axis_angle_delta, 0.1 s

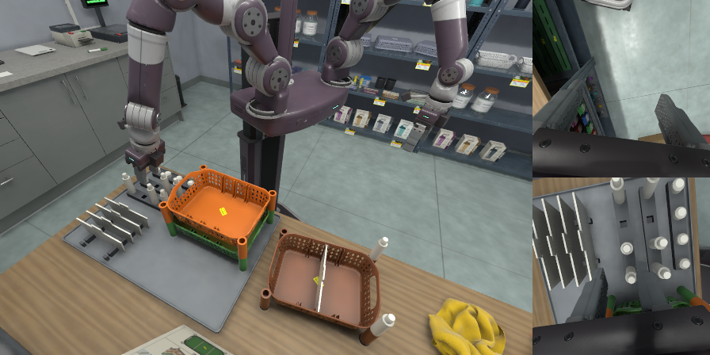R -55 -562 183, -28 -12 -95, -40 92 0, 38. L 424 157 253, 0 0 -100, 0 100 0, 94. Base. Camera 567 -671 680, -52 51 -68, 67 74 5

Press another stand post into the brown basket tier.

right position: -6.3 -2.4 -1.0; rotation: -0.05 0.09 -1.00 7.0
left position: 0.0 0.0 0.0
base: 0.0 0.0 0.0
